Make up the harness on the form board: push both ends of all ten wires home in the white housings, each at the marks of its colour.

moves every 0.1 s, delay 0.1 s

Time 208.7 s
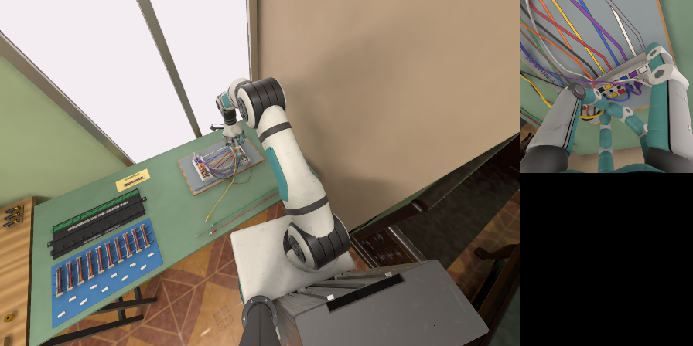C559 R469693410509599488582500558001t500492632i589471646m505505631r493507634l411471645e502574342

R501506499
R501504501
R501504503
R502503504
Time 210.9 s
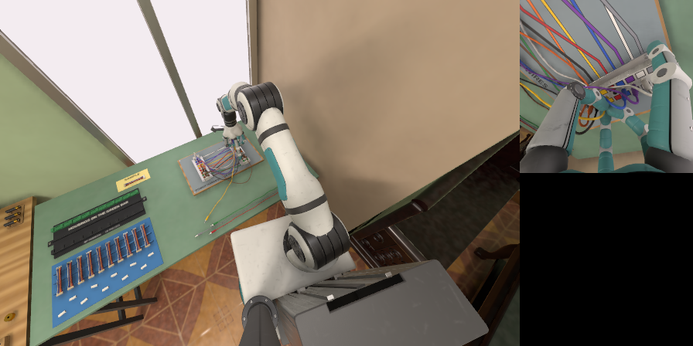C559 R468696413508599489582499558002t500492630i593469643m505506630r493508634l407470643e501577345

R503505497t500492502i518494487m504507503r498505499l487496491
Rt500491504i514496489m504508505r498506500l488496491
R501499499t500495503l491497492
Rt500499501m501502501r499502500
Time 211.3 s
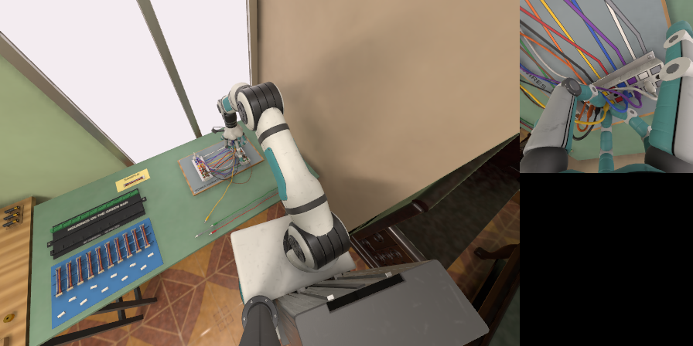C559 R469697412509599488582500558016t500484633i611464630m509513633r491513632l389464631e502577344

hold
R501496499l497499497
R502481499503500502500l498499497
R501464498506499504500l496499496
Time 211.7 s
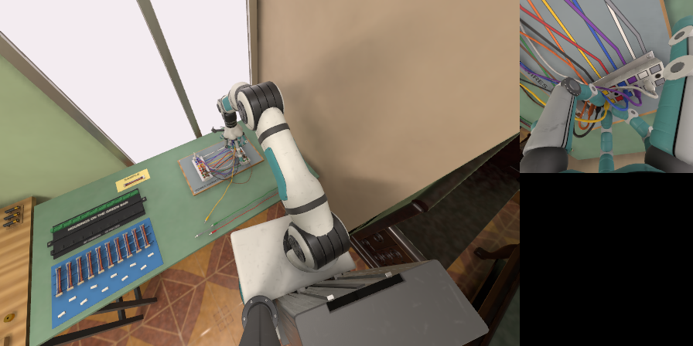C559 R469694411507599490582500558016t500484633i612464629m509513633r491513632l390464631e503574342

R500453491507495506500
R497454481507489506500l496499496
R491471464504478504500
R486491447501467501500
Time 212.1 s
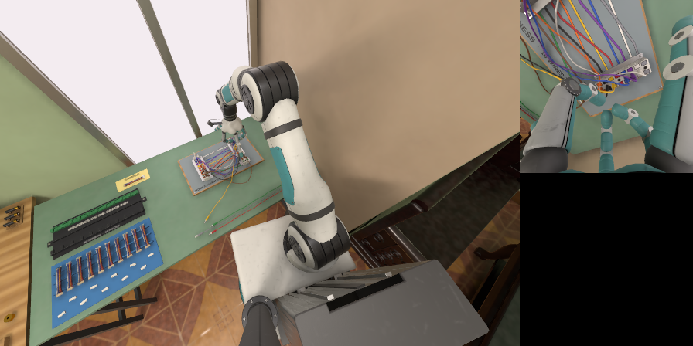C559 R466677404500600500570500572016t500484633i613464629m509513633r491513632l389464631e506556330

R483501440500462500500
R483502439500461500500
R484502439499461500500
R484502439499461500500
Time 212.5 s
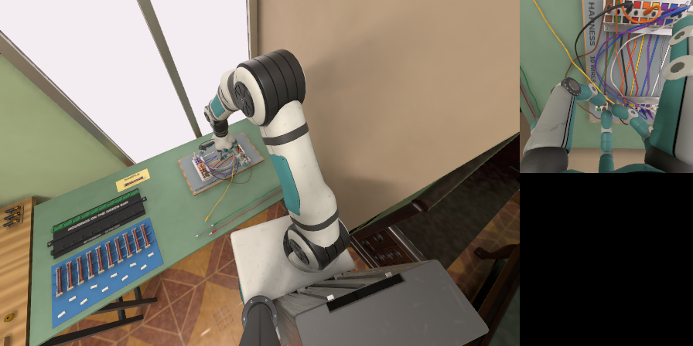C559 R459678377500600501518499598016t500484633i613464629m509513633r491513632l389464631e505547316

R483502439499461500500
R483501439499461500500
R484501439499461500500
R484502439499461500500
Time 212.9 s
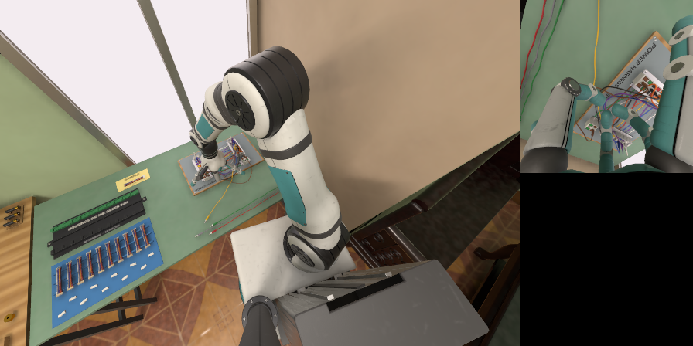C559 R451679351501600501460500591016t500484633i613464629m509513633r491513632l389464631e503542304

R484505440499462500500
R484510442499463501500
R486522449499469501500
R489533458499476500500
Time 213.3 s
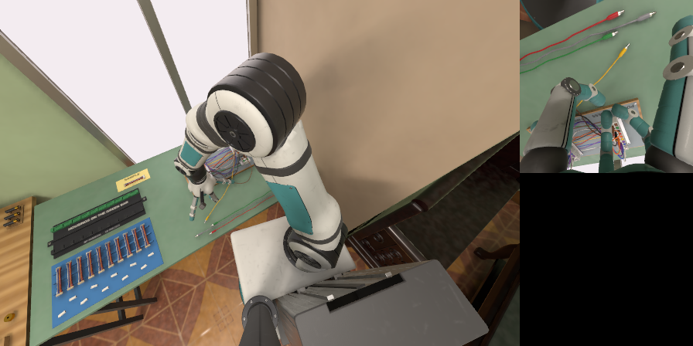C559 R444684326500600501418500557016t500484633i613464629m509513633r491513632l389464631e498541296

R492533469499483500500
R495527478500489501500
R499515488500494501500
hold
